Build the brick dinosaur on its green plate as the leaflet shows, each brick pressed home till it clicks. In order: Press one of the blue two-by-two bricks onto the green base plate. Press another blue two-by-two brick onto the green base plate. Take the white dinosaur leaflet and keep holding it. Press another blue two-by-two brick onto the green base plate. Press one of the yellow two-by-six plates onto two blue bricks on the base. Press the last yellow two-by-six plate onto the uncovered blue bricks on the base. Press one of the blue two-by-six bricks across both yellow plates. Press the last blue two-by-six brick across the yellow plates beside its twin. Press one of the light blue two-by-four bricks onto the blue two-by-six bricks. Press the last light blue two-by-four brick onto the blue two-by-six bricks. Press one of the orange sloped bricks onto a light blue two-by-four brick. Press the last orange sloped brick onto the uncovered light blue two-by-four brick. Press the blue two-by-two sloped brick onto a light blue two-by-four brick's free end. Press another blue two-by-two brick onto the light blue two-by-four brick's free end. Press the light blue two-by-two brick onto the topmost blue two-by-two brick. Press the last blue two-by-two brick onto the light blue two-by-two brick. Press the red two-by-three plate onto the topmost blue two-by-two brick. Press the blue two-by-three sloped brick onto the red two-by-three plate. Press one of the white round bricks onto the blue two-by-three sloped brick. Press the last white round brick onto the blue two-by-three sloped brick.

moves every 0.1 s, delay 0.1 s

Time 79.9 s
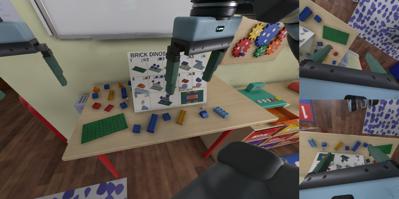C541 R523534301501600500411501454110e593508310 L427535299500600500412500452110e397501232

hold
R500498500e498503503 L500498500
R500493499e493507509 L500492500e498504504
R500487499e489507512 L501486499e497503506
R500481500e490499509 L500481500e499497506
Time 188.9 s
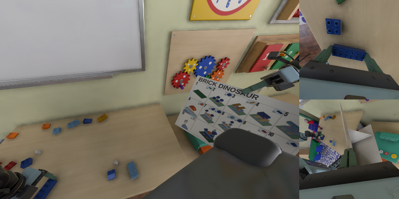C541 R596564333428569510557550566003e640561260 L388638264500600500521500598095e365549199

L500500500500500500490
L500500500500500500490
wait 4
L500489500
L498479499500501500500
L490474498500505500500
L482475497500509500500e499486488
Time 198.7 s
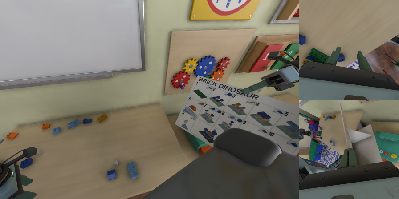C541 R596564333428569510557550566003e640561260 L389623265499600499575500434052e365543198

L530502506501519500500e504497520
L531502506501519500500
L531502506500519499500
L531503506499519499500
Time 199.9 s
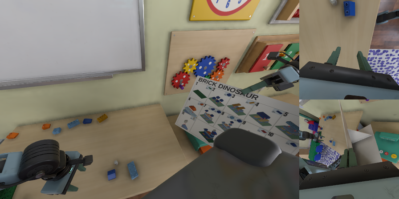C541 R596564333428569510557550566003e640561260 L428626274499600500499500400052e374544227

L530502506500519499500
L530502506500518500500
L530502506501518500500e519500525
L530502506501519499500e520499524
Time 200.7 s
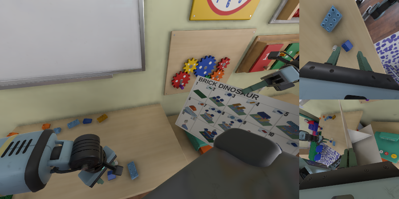C541 R596564333428569510557550566003e640561260 L455628279500600500445500417052e390545248

L530501506500519499500
L530501506500519499500
L529502506500518500500
L526502505500516500500
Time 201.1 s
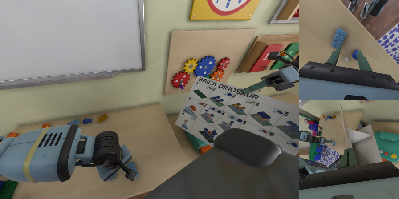C541 R596564333428569510557550566003e640561260 L468628282500600500423500436052e400547257

L521501504501513500500
L514501502501509499500
L507500501500505499500
L503500501
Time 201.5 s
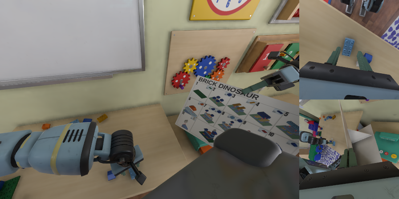C541 R596564333428569510556550566003e640561260 L477629283500600500412500452052e408548261

hold
hold
hold
hold
L499511499
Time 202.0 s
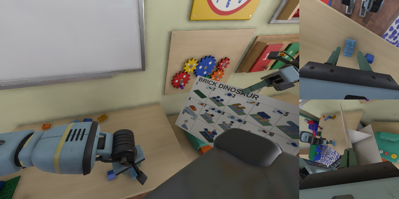C541 R596564333428569510556550566003e640561260 L478629284500600500411500454052e409548262

L499520499500499500500e504509501
L500521499
L500516500
L500509499
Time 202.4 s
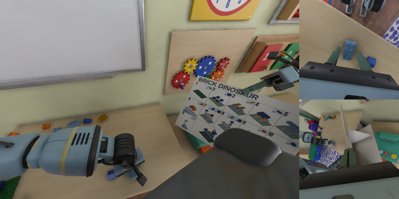C541 R596564333428569510556550566003e640561260 L478636284500600500412500453052e410552262

hold
hold
L500500500500500500460
L500500500500500500460
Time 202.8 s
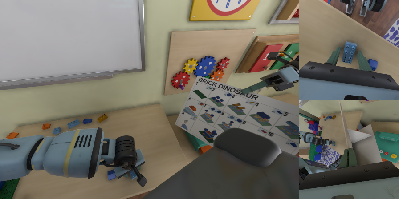C541 R596564333428569510557550566003e640561260 L478638284500600500412500453052e410553262

L500500500500500500460
L500500500500500500469
hold
hold
L496490499500499500500
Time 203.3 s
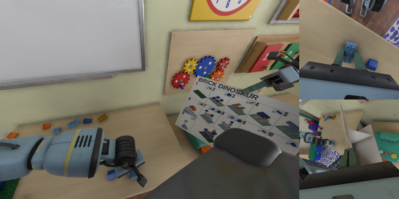C541 R596564333428569510557550566003e640561260 L478638284500600500412500453031e410553262

L492480498500497500500
L488480498500496500500
L485487497500496501500
L478490496500494500500
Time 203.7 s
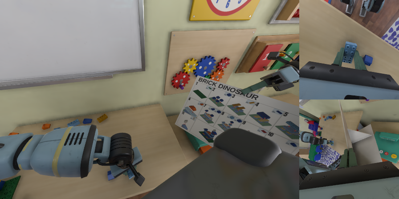C541 R596564333428569510556550566003e640561260 L475632283500600500414500450031e407549260

L469491495500491500500
L459492492500488500500
L451494490500486500500
L448495490500485500500e463490465
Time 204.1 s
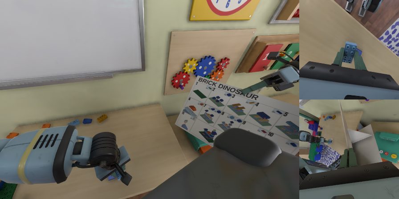C541 R596564333428569510556550566003e640561260 L462628281500600500421500439031e395546253

L447496490499485501500
L447496490499485501500
L448496490500485500500
L448496490500485500500
